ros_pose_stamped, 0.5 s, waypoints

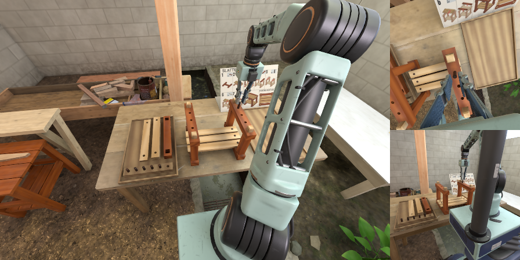R 560 -193 1002, 0 0 -100, -1 -100 0, 21. Base. Camera -3 123 1458, 65 -10 -75, -15 -99 0
pose: {position: {x: 0.5597, y: -0.1934, z: 1.0022}, orientation: {x: 1.000, y: -0.003, z: -0.001, w: 0.002}}
gripper: {position: 0.0207}
base: {forward: 0.0000, left: 0.0000, turn_left: 0.000}

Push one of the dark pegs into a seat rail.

pose: {position: {x: 0.5606, y: -0.1931, z: 1.0131}, orientation: {x: 1.000, y: -0.003, z: 0.000, w: 0.002}}
gripper: {position: 0.0000}
